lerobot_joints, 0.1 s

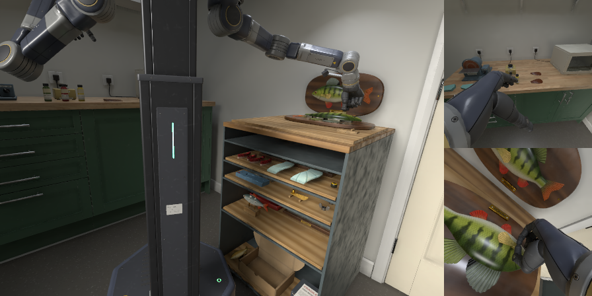R joints 74 79 97 52 -48 -65 -77, 48 -804 932, 0 0 -100, 44 -90 0, 0, tips 18 39 105, 19 54 106, 7 43 67, -10 40 61, -22 40 54. L joints 81 54 -33 135 61 -98 62, 399 318 1209, 51 -39 -76, -77 -61 -21, 96, tips 15 12 123, 21 -106 124, 4 -106 125, -13 -107 122, -28 -104 102. Torso joints 638. Base. Camera -754 39 1010, 92 -29 -26, -29 -96 4
{"right_j1.pos": 74.4, "right_j2.pos": 79.0, "right_j3.pos": 97.5, "right_j4.pos": 52.3, "right_j5.pos": -48.4, "right_j6.pos": -64.7, "right_j7.pos": -76.9, "right_grip.pos": 0, "right_thumb_x.pos": 17.8, "right_thumb_y.pos": 39.0, "right_thumb_z.pos": 104.7, "right_index_x.pos": 19.3, "right_index_y.pos": 54.2, "right_index_z.pos": 105.9, "right_middle_x.pos": 6.6, "right_middle_y.pos": 43.1, "right_middle_z.pos": 67.4, "right_ring_x.pos": -9.6, "right_ring_y.pos": 40.1, "right_ring_z.pos": 60.6, "right_little_x.pos": -21.7, "right_little_y.pos": 39.9, "right_little_z.pos": 54.1, "left_j1.pos": 81.3, "left_j2.pos": 53.9, "left_j3.pos": -33.4, "left_j4.pos": 134.9, "left_j5.pos": 61.4, "left_j6.pos": -98.2, "left_j7.pos": 62.0, "left_grip.pos": 100, "left_thumb_x.pos": 15.0, "left_thumb_y.pos": 12.0, "left_thumb_z.pos": 123.1, "left_index_x.pos": 21.1, "left_index_y.pos": -105.6, "left_index_z.pos": 124.2, "left_middle_x.pos": 4.0, "left_middle_y.pos": -106.2, "left_middle_z.pos": 125.3, "left_ring_x.pos": -12.6, "left_ring_y.pos": -106.9, "left_ring_z.pos": 121.5, "left_little_x.pos": -28.2, "left_little_y.pos": -104.4, "left_little_z.pos": 102.2, "t1.pos": 637.9, "forward.pos": 0.0, "left.pos": 0.0, "turn_left.pos": 0.0}

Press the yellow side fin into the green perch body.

{"right_j1.pos": 74.5, "right_j2.pos": 78.7, "right_j3.pos": 97.5, "right_j4.pos": 52.0, "right_j5.pos": -48.3, "right_j6.pos": -64.3, "right_j7.pos": -76.8, "right_grip.pos": 9, "right_thumb_x.pos": 17.5, "right_thumb_y.pos": 29.9, "right_thumb_z.pos": 107.1, "right_index_x.pos": 17.7, "right_index_y.pos": 64.1, "right_index_z.pos": 108.1, "right_middle_x.pos": 6.6, "right_middle_y.pos": 43.2, "right_middle_z.pos": 73.5, "right_ring_x.pos": -9.8, "right_ring_y.pos": 40.0, "right_ring_z.pos": 62.2, "right_little_x.pos": -20.8, "right_little_y.pos": 39.1, "right_little_z.pos": 58.8, "left_j1.pos": 81.3, "left_j2.pos": 53.7, "left_j3.pos": -33.5, "left_j4.pos": 135.0, "left_j5.pos": 61.3, "left_j6.pos": -98.2, "left_j7.pos": 61.9, "left_grip.pos": 100, "left_thumb_x.pos": 15.0, "left_thumb_y.pos": 12.0, "left_thumb_z.pos": 123.1, "left_index_x.pos": 21.1, "left_index_y.pos": -105.6, "left_index_z.pos": 124.2, "left_middle_x.pos": 4.0, "left_middle_y.pos": -106.2, "left_middle_z.pos": 125.3, "left_ring_x.pos": -12.6, "left_ring_y.pos": -106.9, "left_ring_z.pos": 121.5, "left_little_x.pos": -28.2, "left_little_y.pos": -104.3, "left_little_z.pos": 102.2, "t1.pos": 638.2, "forward.pos": 0.0, "left.pos": 0.1, "turn_left.pos": 0.0}
